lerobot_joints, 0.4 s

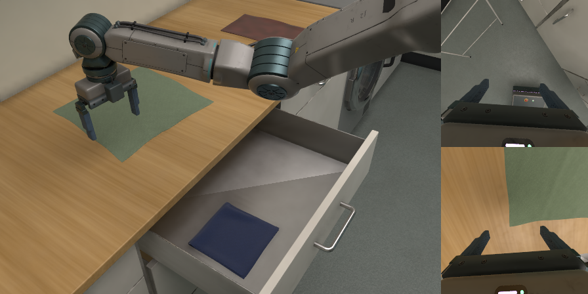R joints 37 37 59 29 -100 34, 627 -609 980, 1 -1 -100, -79 -61 0, 110. L joints 42 0 53 0 -95 0, 724 239 900, 0 0 -100, 0 -100 0, 110. Torso joints 887. Camera 486 177 1534, -10 -76 -65, -99 16 -4
{"right_j1.pos": 37.2, "right_j2.pos": 36.8, "right_j3.pos": 59.4, "right_j4.pos": 28.6, "right_j5.pos": -100.4, "right_j6.pos": 34.1, "right_grip.pos": 100, "left_j1.pos": 42.2, "left_j2.pos": 0.0, "left_j3.pos": 53.2, "left_j4.pos": -0.1, "left_j5.pos": -95.3, "left_j6.pos": 0.0, "left_grip.pos": 100, "t1.pos": 887.4}

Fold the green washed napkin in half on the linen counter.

{"right_j1.pos": 38.1, "right_j2.pos": 35.7, "right_j3.pos": 58.9, "right_j4.pos": 27.9, "right_j5.pos": -101.3, "right_j6.pos": 33.7, "right_grip.pos": 100, "left_j1.pos": 42.2, "left_j2.pos": 0.0, "left_j3.pos": 53.3, "left_j4.pos": 0.0, "left_j5.pos": -95.3, "left_j6.pos": 0.0, "left_grip.pos": 100, "t1.pos": 887.4}
